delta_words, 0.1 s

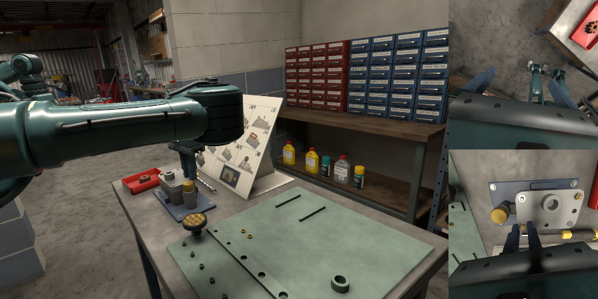R -128 296 672, 0 100 0, -68 0 73, 17. L -586 163 815, 0 100 0, 82 0 -58, 110. Base. Camera 376, -3 33 94, 99 10 0

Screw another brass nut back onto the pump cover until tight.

R up 1 ccw 31 L right 0
